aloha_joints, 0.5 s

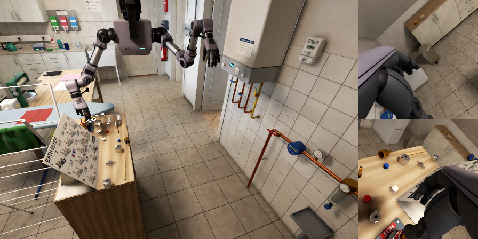R joints 4 32 104 43 -70 -17, 491 -385 167, -1 -1 -100, 91 42 -1, 46, tips 15 16 124, 23 77 125, 5 78 125, -11 40 66, -27 38 59. L joints 57 26 95 27 -115 3, 593 425 530, 0 0 -100, -100 0 0, 96, tips 15 12 123, 26 -105 124, 5 -106 125, -16 -106 122, -40 -102 103. Torso joints 765. Base. Camera 1602 -21 831, -80 22 -57, 25 97 3
[0.994, 0.462, 1.660, 0.479, -1.999, 0.044, 1.00, 0.015, 0.012, 0.123, 0.026, -0.105, 0.124, 0.005, -0.106, 0.125, -0.016, -0.106, 0.122, -0.040, -0.102, 0.103, 0.062, 0.552, 1.814, 0.757, -1.228, -0.305, 0.48, 0.015, 0.016, 0.124, 0.023, 0.077, 0.125, 0.005, 0.078, 0.125, -0.011, 0.040, 0.066, -0.027, 0.038, 0.059, 0.765, 0.000, 0.000, 0.000]

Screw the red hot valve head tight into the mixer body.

[0.994, 0.461, 1.660, 0.478, -1.999, 0.044, 1.00, 0.015, 0.012, 0.123, 0.026, -0.105, 0.124, 0.005, -0.106, 0.125, -0.016, -0.106, 0.122, -0.040, -0.102, 0.103, 0.066, 0.671, 1.736, 0.897, -1.162, -0.346, 0.48, 0.015, 0.016, 0.124, 0.023, 0.077, 0.125, 0.005, 0.078, 0.125, -0.011, 0.040, 0.066, -0.027, 0.038, 0.059, 0.765, 0.000, 0.000, 0.000]
